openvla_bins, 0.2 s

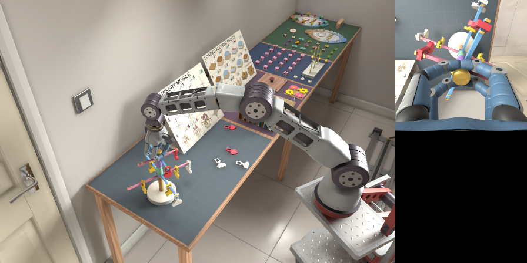R -162 99 1468, 0 76 65, -57 53 -63, 0, tips 18 -6 130, 18 4 131, -18 5 131, -18 -5 131. Base. Camera 2047, 0 -76 -64

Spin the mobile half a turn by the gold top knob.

128 127 128 128 143 140 0 128 130 126 128 125 124 128 125 124 128 131 124 128 128 128
